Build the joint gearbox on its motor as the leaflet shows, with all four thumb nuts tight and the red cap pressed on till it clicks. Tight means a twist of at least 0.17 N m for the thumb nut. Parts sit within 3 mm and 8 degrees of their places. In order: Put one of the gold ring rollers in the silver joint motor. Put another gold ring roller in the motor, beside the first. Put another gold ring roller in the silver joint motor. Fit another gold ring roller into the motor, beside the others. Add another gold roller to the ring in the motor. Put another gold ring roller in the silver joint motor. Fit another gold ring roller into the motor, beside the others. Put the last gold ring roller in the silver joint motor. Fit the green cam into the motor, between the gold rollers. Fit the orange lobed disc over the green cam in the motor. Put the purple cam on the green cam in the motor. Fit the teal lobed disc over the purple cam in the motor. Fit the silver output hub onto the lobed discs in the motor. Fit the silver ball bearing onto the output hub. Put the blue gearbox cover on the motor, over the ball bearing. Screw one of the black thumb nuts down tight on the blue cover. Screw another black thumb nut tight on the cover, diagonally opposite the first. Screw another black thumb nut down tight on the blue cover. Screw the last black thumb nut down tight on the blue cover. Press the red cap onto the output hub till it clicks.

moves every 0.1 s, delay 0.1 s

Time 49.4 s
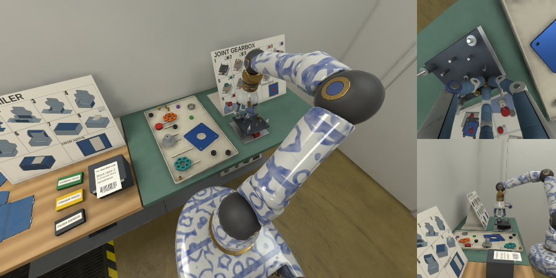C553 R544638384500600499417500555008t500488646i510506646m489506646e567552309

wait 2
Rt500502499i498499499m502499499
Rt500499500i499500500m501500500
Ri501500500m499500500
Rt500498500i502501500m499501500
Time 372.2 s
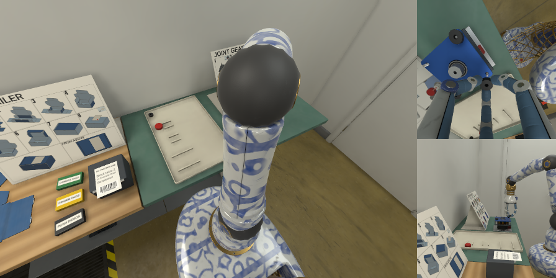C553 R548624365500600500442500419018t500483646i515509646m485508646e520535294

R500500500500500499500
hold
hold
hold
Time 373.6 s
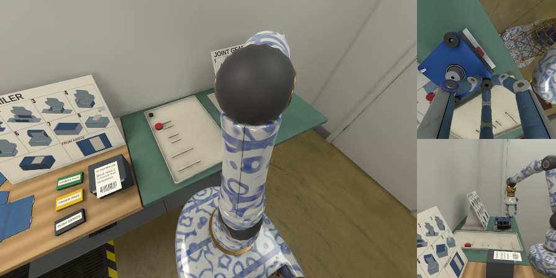C553 R549627365500600500437500423018t500483646i515508646m485508646e518535296

R500505500e497501502
hold
hold
hold
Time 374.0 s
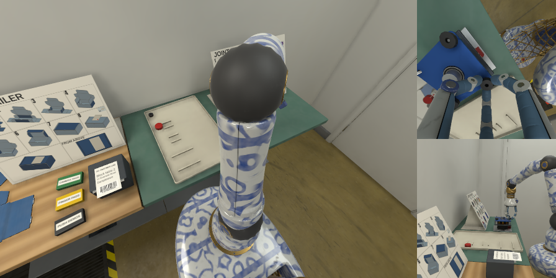C553 R549629365500600500437500423018t500483646i515509646m485508646e517535296

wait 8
R500501500500502500500
R500501500500508500500
R500501500500517500500
R500501499500534500500
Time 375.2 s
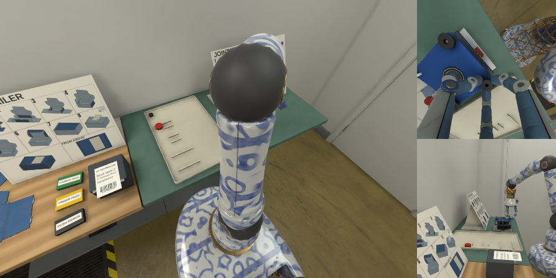C553 R549630365500600500430500429018t500483646i515509646m485509646e517536297

R500501499500549500500e489502504
R500500500500555500500
R500500500500556500500e483505507
R500500500500556500500i489496496m509493496
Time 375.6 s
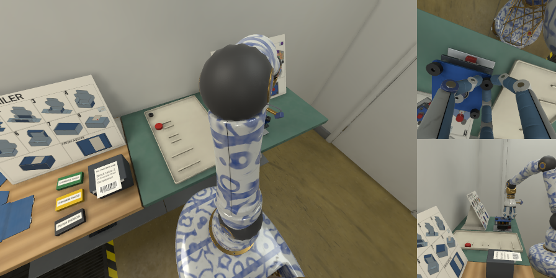C553 R549630364500600500400500493018t500483646i516508646m485509646e511537299

R500500500500557500500e475508511
R500500500500556500500
R500500500500556500500e471514515
R500500500500556500500
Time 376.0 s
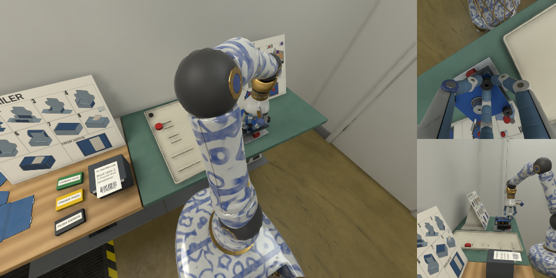C553 R549630364500600500430500571018t500483646i515509646m485508647e500542304

R500500500500556500500e471519518
R500500500500557500500
R500500500500557500500e474524520
R500500500500556500500
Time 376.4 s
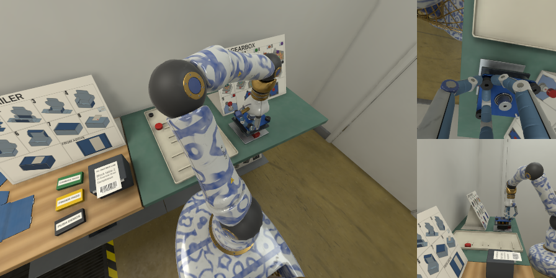C553 R548630364500600500508500600018t500483646i515509647m485508647e488551312

R500500500500556500500e479526520
R500500500500556500500
R500501500500557500500e485527520
R501500500500556501500i491494495m510493494
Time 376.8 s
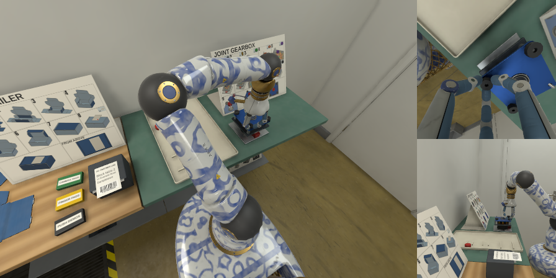C553 R548630364500600500581500559018t500483646i515509647m485508647e479562321

R500500500500556500500e489527519
R500500500500556500500
R500500500500557500500e493528518
R501500500500557500500
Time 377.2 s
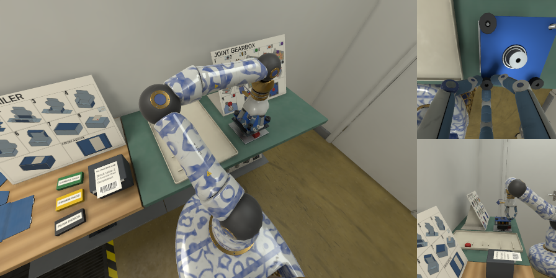C553 R548630364500600500598500478018t500483646i515509647m485508647e475574328

R500500500500557500500e497527516
R500500500500556500500e498519511
R500500500500556500500e500510506
R500500500500557500500e500502502
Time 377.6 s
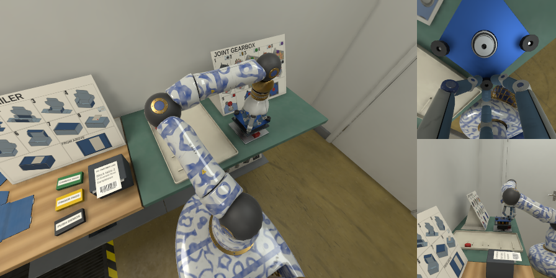C553 R548630364500600500547500412018t500483646i515508646m485508646e474582333

R500500500500557500500e500501501
R500500500500556500500e500501500
R500500500500556500500
R500500500500557500500i489496495
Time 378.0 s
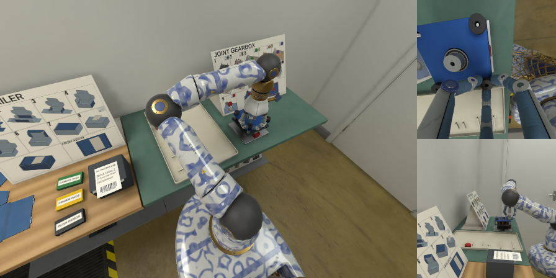C553 R548630364500600500464500407018t500483646i516508646m485508646e474584334

R500500500500555500500e501523513
R500500500500542500500
R500500500500529500500
R500500500500515500500
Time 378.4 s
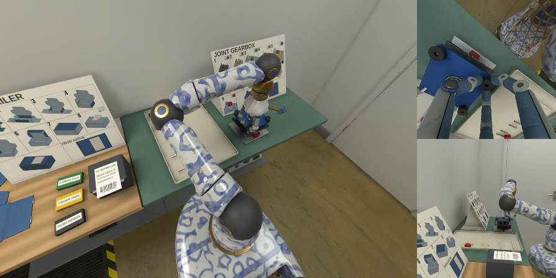C553 R548630364500600500412500453018t500483646i515509646m485508646e475592338

hold
hold
R500500500500497500500t500507497i492496496m507495497
R500500500500493500500t500502499i497499499m502498499
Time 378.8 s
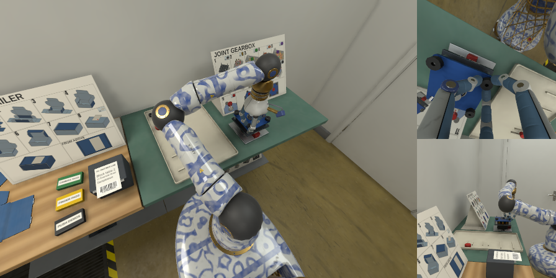C553 R548630364500600500408500461018t500483646i515509646m485508646e475592338

R500499500500486500500t500499500i501500500m499500500
R500500500500478500500t500499500i501500500m499501500e499492496
R500500500500463500500t500498500i502500500m499501500
R500500500500450500500t500498500i502501500m499502500e499480489
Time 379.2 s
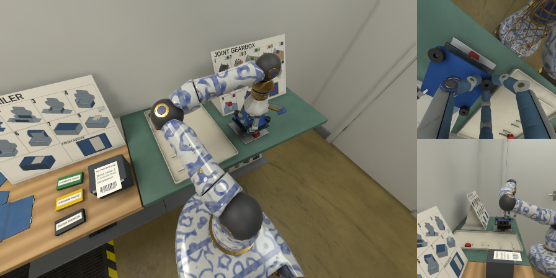C553 R548630364500600500418500443022t500481646i516510647m483508647e474590337

R500499500500445500500t500497500i503501500m498502500
R500499500500444500500t500498500e501476486
R500499500500444500500
R500500500500444500500e503476485
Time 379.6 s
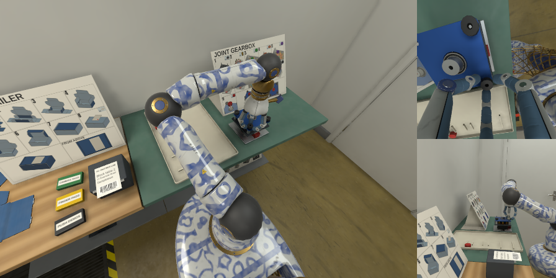C553 R548630364500600500494500400028t500478646i519511647m481510647e475577330

R500500500500444500500
R500499500501444500500t500499500
R500499499501443500500e508474482
R500500499500444500500m500501500
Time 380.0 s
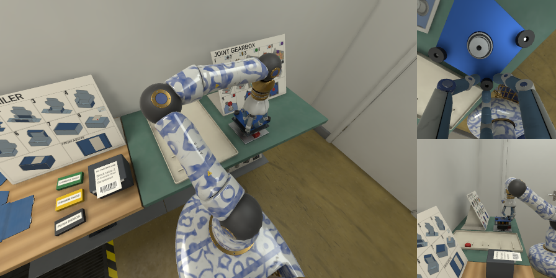C553 R548630364499600501572501431029t500478646i520511647m481511647e478565323

R500500501500444500500
R500499500500444500500e515474481
R500499500500444499500
R500500500500443499500
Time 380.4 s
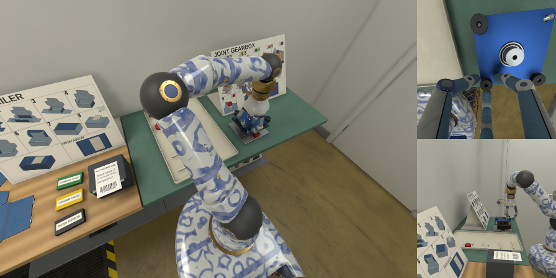C553 R548630364500600500600500508029t500477646i520511647m481511647e485554315

R501499500500443500500e523477481
R500499500500444500500
R499500500500444500500
R500500500500443500500e528482483
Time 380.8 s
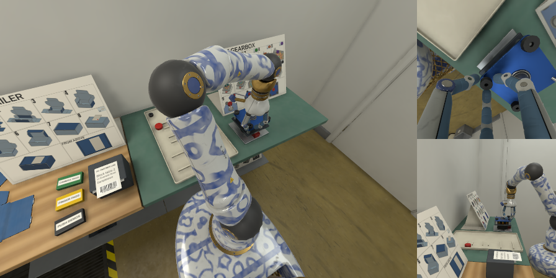C553 R548630364500600500559500581029t500477646i520511647m481512647e497544306

R501499500500444500500
R500499500500444500500
R500499500500444500500e525490488
R500500500500444500500
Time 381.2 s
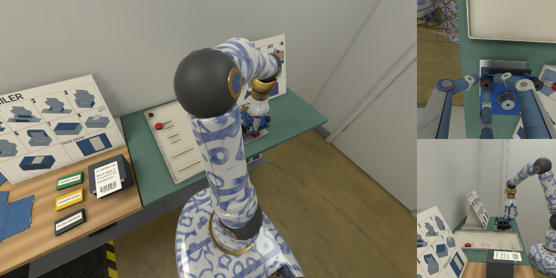C553 R548630364500600501477499597029t500477646i520511647m481512647e509538300

R499500500500444500500
R500500500500444500500
R500500500500444500500e510497497
R500500500500444500500
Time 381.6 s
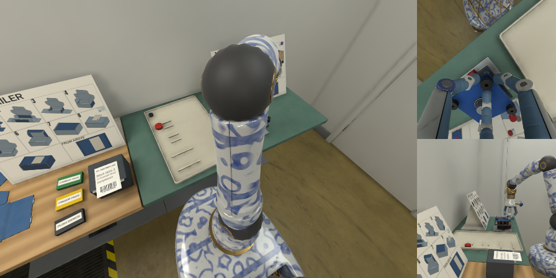C553 R548630364500600501411499546029t500477646i520511647m481512647e516536297

R500499500500444500500
R500499500500444500500
R500500500500443500500
R500500500500446500500
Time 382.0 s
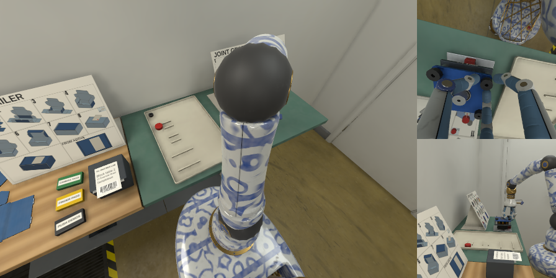C553 R548630364500600500404500473029t500477646i520511647m481512647e519535296

R500500500500458500500
R500500500500472500500
R500500500501486500500
hold
